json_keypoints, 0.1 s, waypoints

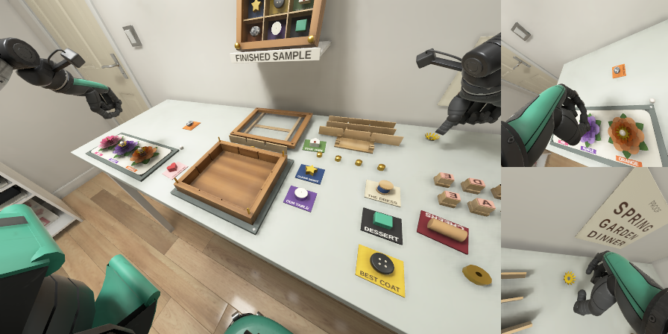R 763 -171 863, -2 0 -100, 84 -54 -1, 22, tips 16 21 106, 17 71 107, 6 44 73, -10 40 65, -21 39 59. L 400 699 973, 1 -1 -100, -86 -51 0, 0, tips 17 -42 106, 19 -54 108, 6 -43 69, -10 -41 61, -21 -40 55. Base. Head 31 30. Camera 201 47 1166, 57 45 -69, 50 -86 -15
{"right": {"points": [764.4, -170.3, 983.4, 745.0, -159.7, 863.7, 780.1, -181.9, 863.2], "thumb": [16.4, 21.2, 106.1], "index": [16.8, 71.5, 106.9], "middle": [6.4, 43.9, 73.4], "ring": [-9.6, 40.2, 64.9], "little": [-21.2, 39.1, 58.7]}, "left": {"points": [398.2, 700.6, 1092.8, 391.0, 694.2, 972.8, 408.3, 704.4, 972.9], "thumb": [17.3, -42.3, 106.0], "index": [19.4, -54.0, 107.9], "middle": [6.5, -43.4, 68.6], "ring": [-9.9, -41.0, 61.1], "little": [-21.3, -40.2, 55.4]}, "base": [0.0, 0.0, 0.000], "head": [0.544, 0.518]}

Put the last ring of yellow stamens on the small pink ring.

{"right": {"points": [780.1, -161.5, 969.9, 762.0, -149.5, 849.9, 797.4, -174.5, 849.8], "thumb": [16.3, 19.9, 106.5], "index": [16.5, 73.2, 107.3], "middle": [6.4, 42.8, 74.3], "ring": [-10.1, 40.2, 66.2], "little": [-21.0, 39.1, 58.6]}, "left": {"points": [397.8, 700.5, 1092.8, 390.8, 694.2, 972.7, 408.1, 704.3, 972.9], "thumb": [17.6, -45.0, 104.6], "index": [19.3, -52.0, 107.1], "middle": [6.5, -43.4, 68.9], "ring": [-10.0, -41.2, 61.2], "little": [-21.0, -39.7, 55.8]}, "base": [-0.2, 0.3, 0.000]}
